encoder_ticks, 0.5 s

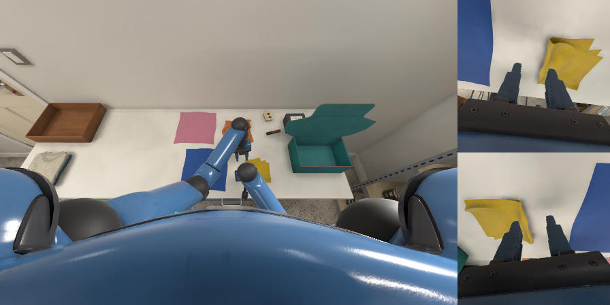R joints -36 -15 123 -12 -99 27, 339 -84 92, 24 -7 -97, -9 99 -9, 40. L joints -32 23 78 13 -109 -140, 445 -72 93, -23 -10 -97, 9 -99 8, 40. Torso joints 761. Base. Head 0 63. Camera 93 -2 846, 46 0 -89, 0 -100 0
1641,1874,3451,1917,924,2359,40,1680,2309,2936,2194,809,459,40,761,0,0,2048,2048,2764

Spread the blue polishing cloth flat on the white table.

1641,1922,3427,1989,891,2173,37,1758,2234,3061,2149,788,579,37,761,0,0,2048,2048,2764
